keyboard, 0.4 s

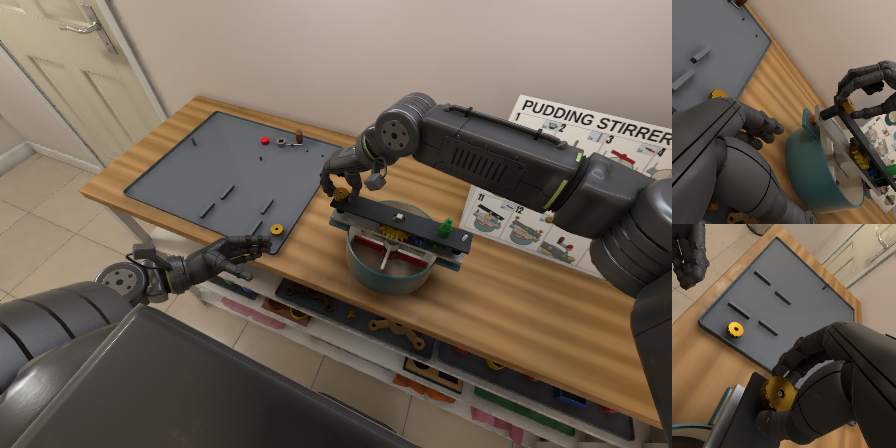R 12 425 379, 3 100 -2, -86 3 51, 30, tips 13 19 105, 20 61 105, 5 62 105, -8 34 53, -18 33 48. L -140 459 260, 99 3 -12, -10 -36 -93, 81, tips 13 10 103, 18 -89 104, 3 -90 105, -11 -90 102, -24 -88 86. Base. Camera 585, 0 81 59, 100 0 0

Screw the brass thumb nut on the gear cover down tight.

R> q20 j1 x17 thumb 2 10 -4 index 0 -6 -2 middle -1 -6 -2 ring 0 0 -1 little 0 0 -1
